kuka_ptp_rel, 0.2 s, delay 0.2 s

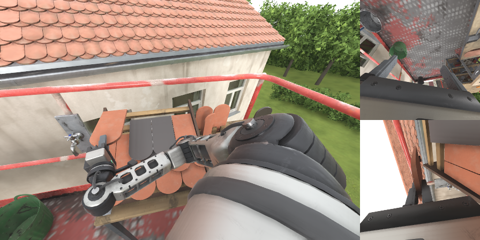R joints 39 23 -74 106 -50 -103 -6, 504 -149 261, 87 -49 3, 2 -2 -100, 10. L joints 12 109 6 120 94 -88 49, 366 425 402, 29 25 -93, -36 92 14, 110. Torso joints 473. Base. Head -53 37. Camera 92 -70 591, 48 -64 -61, -80 -60 0

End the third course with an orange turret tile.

R: PTP_REL {A1 -2.50, A2 -1.21, A3 0.34, A4 -5.34, A5 -2.00, A6 2.84, A7 4.03}
R: GRIP(0.0)
L: PTP_REL {A1 0.23, A2 -0.17, A3 -0.24, A4 0.11, A5 -0.15, A6 -0.05, A7 0.03}
